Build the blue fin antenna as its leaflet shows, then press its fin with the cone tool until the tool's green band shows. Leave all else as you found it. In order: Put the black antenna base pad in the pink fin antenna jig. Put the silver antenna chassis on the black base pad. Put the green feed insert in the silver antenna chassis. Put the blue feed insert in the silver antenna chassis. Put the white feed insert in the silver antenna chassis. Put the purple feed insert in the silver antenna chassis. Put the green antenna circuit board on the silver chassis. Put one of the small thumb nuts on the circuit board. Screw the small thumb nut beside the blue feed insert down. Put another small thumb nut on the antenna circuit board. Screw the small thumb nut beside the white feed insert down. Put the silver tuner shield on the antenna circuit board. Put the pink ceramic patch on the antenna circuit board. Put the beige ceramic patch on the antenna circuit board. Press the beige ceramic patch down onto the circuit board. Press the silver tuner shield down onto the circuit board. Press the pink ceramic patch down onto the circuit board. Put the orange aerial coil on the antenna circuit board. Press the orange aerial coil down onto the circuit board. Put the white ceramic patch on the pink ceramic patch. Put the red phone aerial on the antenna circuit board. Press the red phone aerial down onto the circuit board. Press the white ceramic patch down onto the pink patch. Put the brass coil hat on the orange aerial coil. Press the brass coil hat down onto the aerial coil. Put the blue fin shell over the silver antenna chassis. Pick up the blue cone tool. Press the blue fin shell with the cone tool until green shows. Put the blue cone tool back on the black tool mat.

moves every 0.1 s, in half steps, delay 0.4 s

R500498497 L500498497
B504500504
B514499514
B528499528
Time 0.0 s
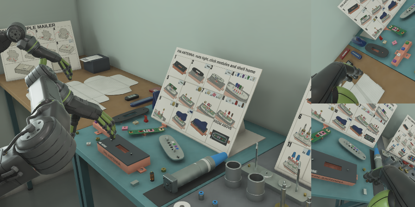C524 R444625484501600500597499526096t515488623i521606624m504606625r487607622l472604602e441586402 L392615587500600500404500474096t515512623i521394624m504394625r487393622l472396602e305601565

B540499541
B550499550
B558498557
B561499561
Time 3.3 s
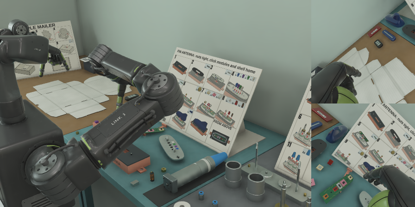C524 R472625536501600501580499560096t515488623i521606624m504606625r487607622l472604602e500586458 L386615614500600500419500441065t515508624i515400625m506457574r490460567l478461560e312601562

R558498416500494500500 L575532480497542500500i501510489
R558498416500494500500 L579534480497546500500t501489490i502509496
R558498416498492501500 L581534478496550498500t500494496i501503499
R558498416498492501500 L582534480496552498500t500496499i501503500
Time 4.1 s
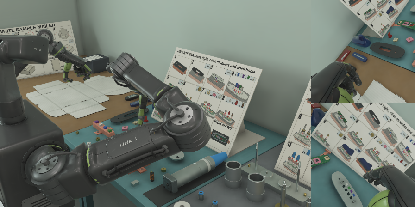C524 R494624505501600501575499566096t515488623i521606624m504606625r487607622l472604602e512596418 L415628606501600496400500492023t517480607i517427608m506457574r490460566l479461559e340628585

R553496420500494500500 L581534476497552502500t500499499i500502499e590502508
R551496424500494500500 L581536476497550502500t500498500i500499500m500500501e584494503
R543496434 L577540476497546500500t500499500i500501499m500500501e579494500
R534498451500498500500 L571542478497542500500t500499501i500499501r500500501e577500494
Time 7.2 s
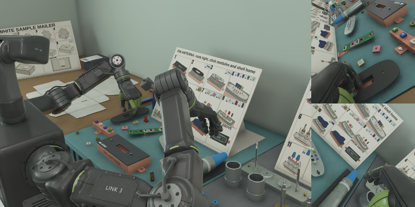C524 R519623469501600501569499573096t515488623i521606624m504606625r487607622l472604602e502609381 L460660594492599494440500580018t517476607i517430608m506457575r490460566l479461559e391638587

Lt500498500i500505500
Lt500497500i500505500
Lt500496500i500505500
Lt500500499i500502499
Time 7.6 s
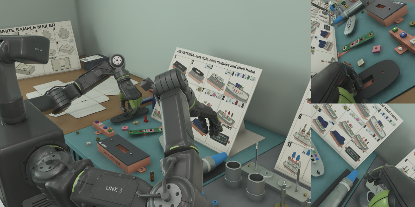C524 R519623469501600501569499573096t515488623i521606624m504606625r487607622l472604602e502609381 L460660594492599494440500580010t517472607i518437608m506457575r490460566l479461559e391638587

Lt501497497i501504497m500500498r500500498l500500499
Lt500496497i501505496m500500497r500500497l501500497
L497492500m500500497
L497484500t500495498i501507497m500500497r500500497
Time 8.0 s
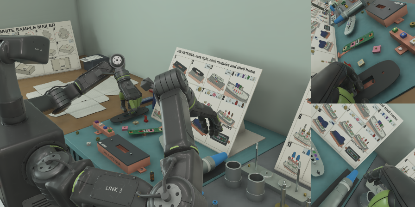C524 R519623469501600501569499573096t515488623i521606624m504606625r487607622l472604602e502609381 L460659593492599494440500580008t517471608i518439609m506457574r490460566l479461559e391638587

L499476498m500500497r500500497l500500498
L499476498m500500497l500500498e502478506
L499484498m500500497r500500497l500500498
Lm500500497r500500497l500499498
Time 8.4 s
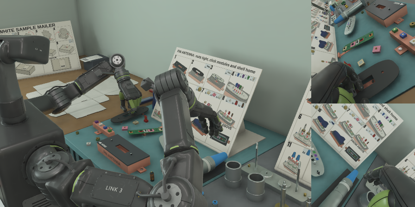C524 R519623469501600501569499573096t515488623i521606624m504606625r487607622l472604602e502609381 L460658594492599494440500580008t518470607i518438608m506457571r490460563l479461557e391637587

hold
Lm500500497r500499497l500499498
L499496498
L497494490500498500500
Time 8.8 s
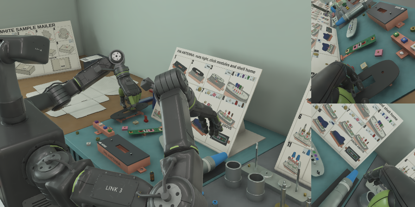C524 R519623469501600501569499573096t515488623i521606624m504606625r487607622l472604602e502609381 L460655593492599494440500580008t518470607i518439609m506456567r490460559l479460554e391635587

L497492480500494500500m500499498r499499499l500499499
L496492471500490500500
L497490462500486500500
L496488451500480500500m500499499r500499499l500499499
L496488444499474498500
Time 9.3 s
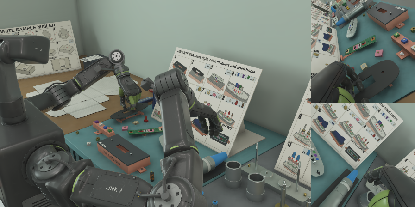C524 R519623469501600501569499573096t515488623i521606624m504606625r487607622l472604602e502609381 L460655592492599494439500579008t518470607i518439609m506456564r490459557l479459552e390635588

L496488436497470500500
L495488432497466500500
L495488432498464501500
L495486435498462501500
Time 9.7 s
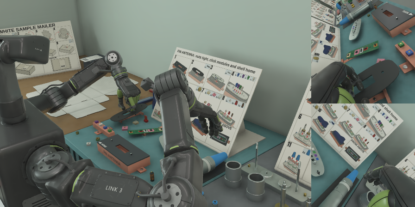C524 R519623469501600501569499573096t515488623i521606624m504606625r487607622l472604602e502609381 L460653583492599493429499571008t518470607i518439609m506455563r490458556l478458551e384638588

L495488435497462500500
L494488438499462498500
L495488439500464500500
L495488439498464501500
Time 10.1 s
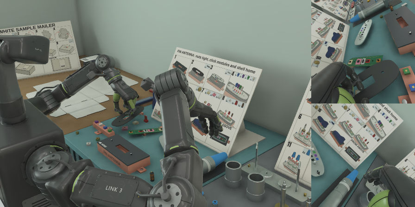C524 R519623469501600501569499573096t515488623i521606624m504606625r487607622l472604602e502609381 L459651569494599491414499551009t518470607i518439609m506455562r490458556l478458551e378640589

L497488438497462500500
L495488439497462500500
L495488439497462500500
L496490436498464501500
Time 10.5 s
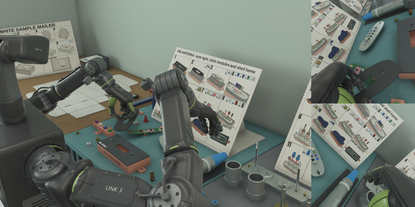C524 R519623469501600501569499573096t515488623i521606624m504606625r487607622l472604602e502609381 L458649555497599489403500525009t518470607i518439609m506455562r490458556l478458551e377639589

L496490436498464501500
L496488434500462500500t499495497r500499500e571472493
L497488431500462500500e581450486
L495490429498464501500e582432480
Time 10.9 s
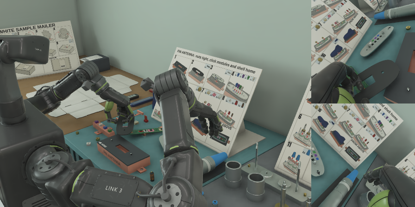C524 R519623469501600501569499573096t515488623i521606624m504606625r487607622l472604602e502609381 L458647542500599488400500497009t518470607i518439609m506455562r490458556l478458551e384638588

L497492431497466500500e578424475
Re500502500 L496498434497468500500e579422465
L496504441498472501500e572434460
L496510451500478500500e559444459
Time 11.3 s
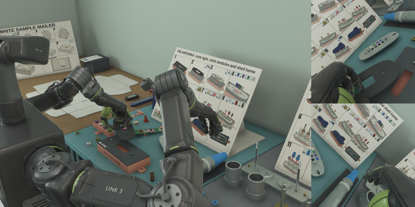C524 R519623469501600501569499573096t515488623i521606624m504606625r487607622l472604602e502609381 L458645527504599488405500470008t517470607i518439609m506455562r490457556l478458551e401628585

L497518465500484500500e539456469
L496522478498488501500e522466479
L497520490e509480489
L498516497499496498500e502488496
